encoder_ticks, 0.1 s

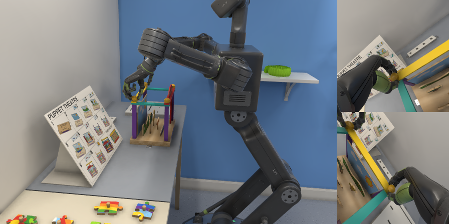R joints 111 71 -108 119 83 -54 24, 458 -254 1028, 0 0 -100, 89 46 0, 19, tips 14 30 124, 24 63 125, 7 64 125, -10 41 57, -22 41 52. L joints 113 21 -108 115 68 -75 98, 458 16 1027, 0 0 -100, -100 1 0, 19, tips 16 -29 124, 23 -63 125, 6 -63 125, -10 -41 58, -21 -40 52. Torso joints 429. Base. Camera 166 1315 1413, 10 -94 -32, -99 -11 2
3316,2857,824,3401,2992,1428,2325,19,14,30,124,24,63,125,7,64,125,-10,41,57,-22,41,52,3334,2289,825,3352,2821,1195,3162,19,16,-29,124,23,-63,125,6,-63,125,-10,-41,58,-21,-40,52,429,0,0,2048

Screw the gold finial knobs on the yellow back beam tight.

3318,2820,828,3461,2823,1311,2691,4,16,41,121,23,59,124,6,58,123,-10,42,56,-21,41,51,3326,2371,821,3369,2819,1356,2907,4,15,-43,120,22,-56,123,6,-55,122,-10,-41,57,-21,-41,51,428,0,0,2048
